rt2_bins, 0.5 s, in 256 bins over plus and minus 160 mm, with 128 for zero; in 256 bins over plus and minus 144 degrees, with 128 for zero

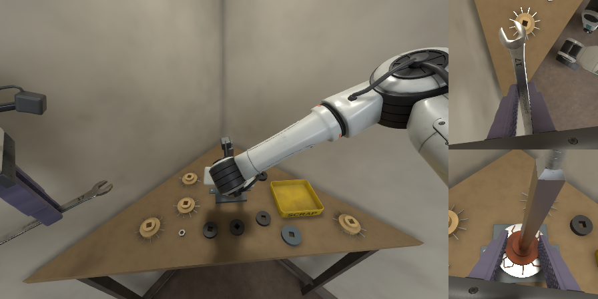R 528 -83 61, 62 -13 -78, -21 -98 0, 50. L 359 290 221, 0 0 -100, -80 -60 0, 17. Base. Camera 155 -12 506, 76 -11 -64, -14 -99 0

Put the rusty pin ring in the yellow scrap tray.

0 129 128 128 128 128 128 210 128 128 128 128 128 128 255 128 128 128
